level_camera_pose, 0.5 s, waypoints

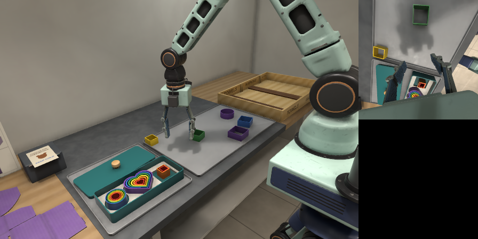R -25 441 772, 0 100 0, 97 0 -26, 80. Base. Camera 535, -2 44 90, 100 6 0
R494610443500600500597500474080 B500500500

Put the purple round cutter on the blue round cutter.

R521612479501600499597499477080
